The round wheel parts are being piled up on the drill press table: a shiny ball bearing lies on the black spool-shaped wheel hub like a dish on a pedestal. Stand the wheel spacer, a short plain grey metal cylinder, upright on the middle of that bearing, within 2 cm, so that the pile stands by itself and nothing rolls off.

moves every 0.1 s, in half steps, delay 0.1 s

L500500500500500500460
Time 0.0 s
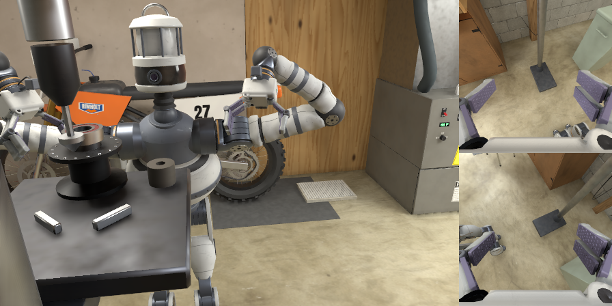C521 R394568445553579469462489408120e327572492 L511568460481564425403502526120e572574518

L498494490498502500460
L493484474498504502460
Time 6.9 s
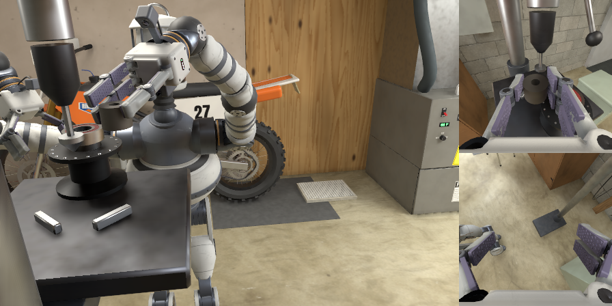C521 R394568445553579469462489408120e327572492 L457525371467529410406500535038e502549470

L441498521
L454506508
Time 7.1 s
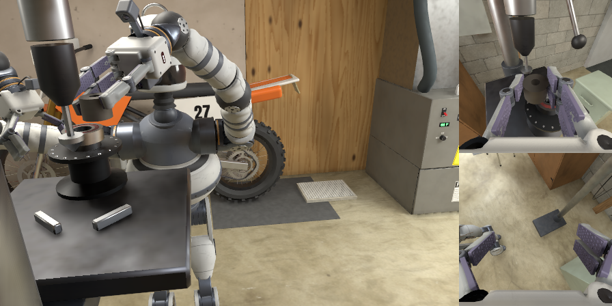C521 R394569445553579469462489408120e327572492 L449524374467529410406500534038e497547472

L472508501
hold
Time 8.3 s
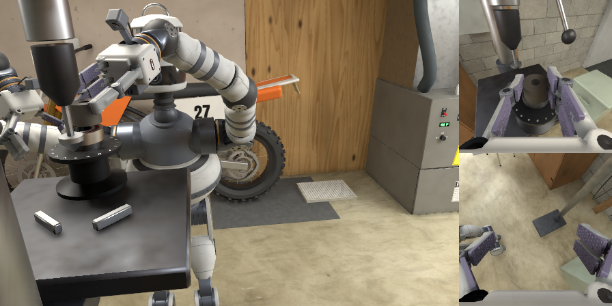C521 R394569445553579469462489408120e327572492 L446528377467529410406500535038e503547472

hold
hold
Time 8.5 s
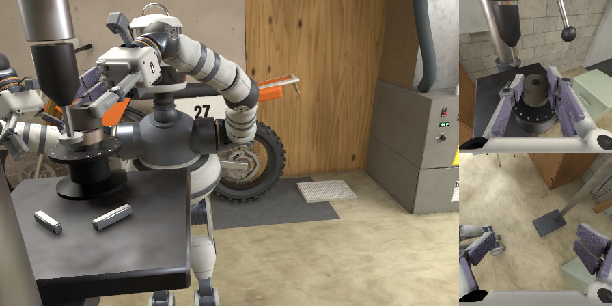C521 R394568445553579469462489408120e327572492 L446528377467529410406500535038e504547472

L500502500500500500524
hold
hold
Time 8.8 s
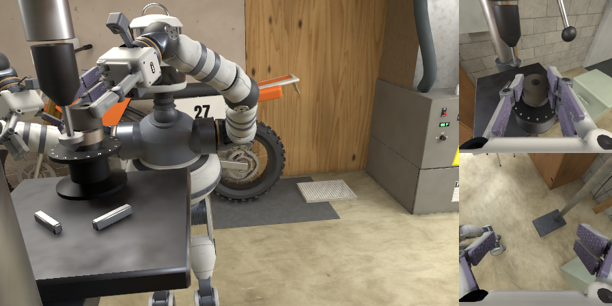C521 R394568445553579469462489408120e327572492 L446528377467529410406500535038e504547472

hold
hold
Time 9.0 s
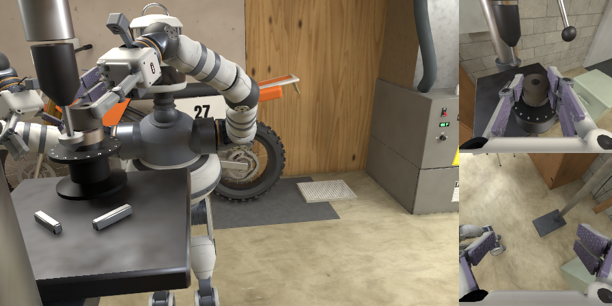C521 R394569445553579469462489408120e327572492 L446529377467529410406500535056e504547472

hold
L502498504
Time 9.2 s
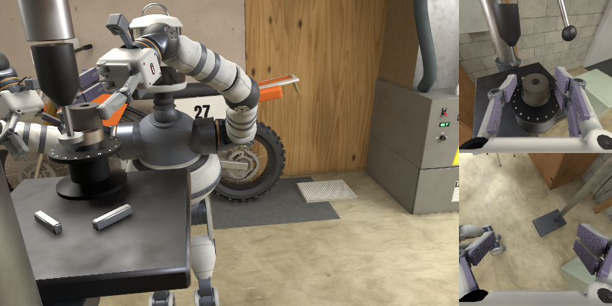C521 R394569445553579469462489408120e327572492 L446529377467529410406500535062e504547472

L507492520
L514486539
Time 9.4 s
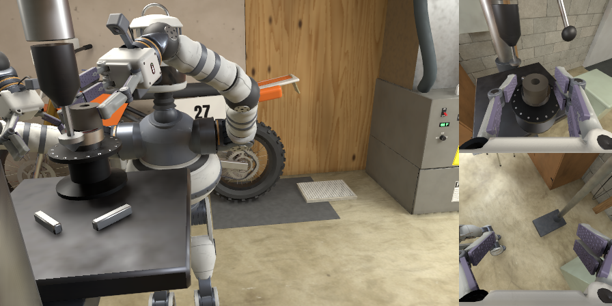C521 R394568445553579469462489408120e327572492 L446529378467529410406500535062e504547472

L523480563
L527476577
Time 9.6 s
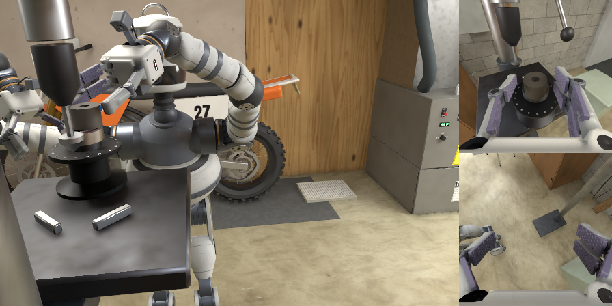C521 R394569444553579469462489408120e327572492 L448527381467529410406500535062e508546473

L532474585502500500500
L530474583
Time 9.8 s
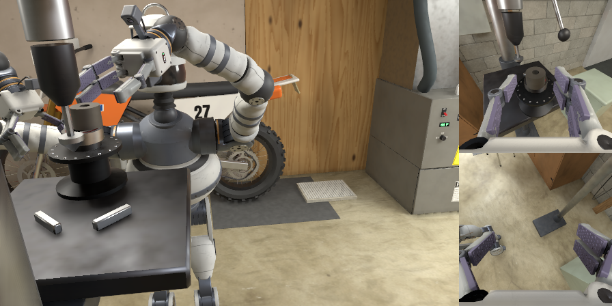C521 R394568445553579469462489408120e327572492 L451524391467528410406500534062e518542478

L525476571
L518482553
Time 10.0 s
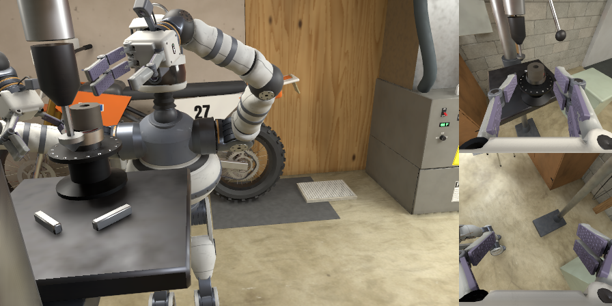C521 R394568445553579469462489408120e327572492 L454522397467528410406500534062e521541480

L509492530
hold
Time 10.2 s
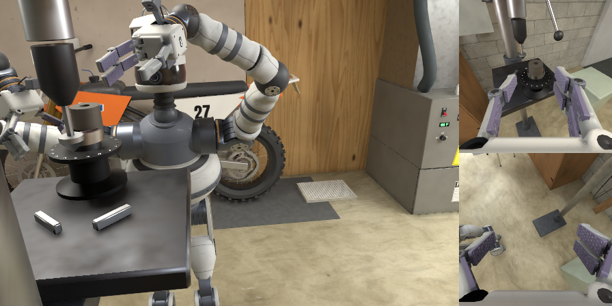C521 R394568445553579469462489408120e327572492 L456520404467528410406500534062e525540484

hold
hold
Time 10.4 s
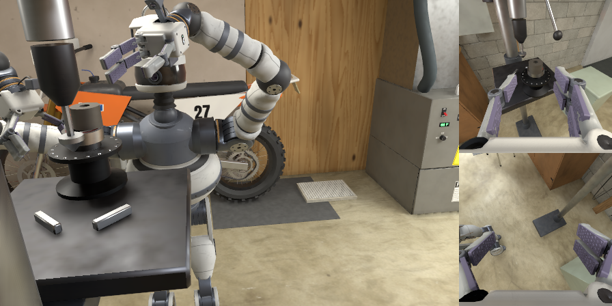C521 R394569445553579469462489408120e327572492 L456520404467529410406500534062e525540484

hold
hold
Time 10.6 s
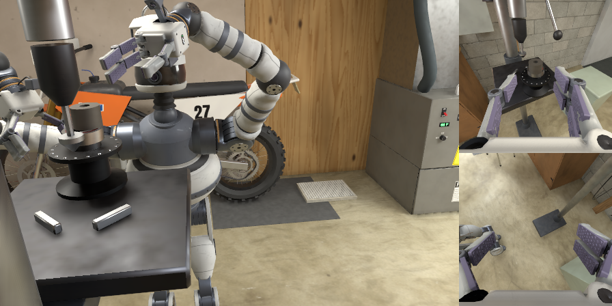C521 R394569445553579469462489408120e327572492 L456520404467529410406500534062e525540484

hold
hold
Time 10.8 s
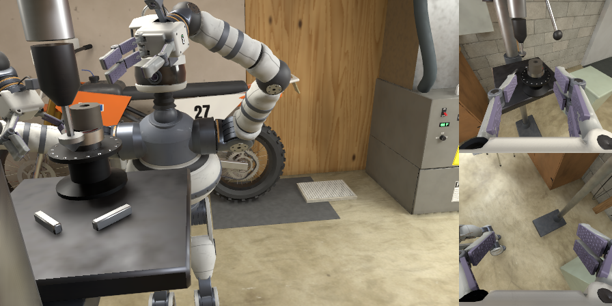C521 R394568445553579469462489408120e327572492 L456520404467529410406500534062e525540484

hold
hold
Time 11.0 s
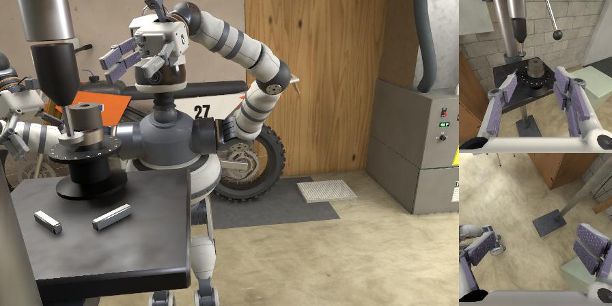C521 R394568445553579469462489408120e327572492 L456520404467529410406500534062e525540484

done
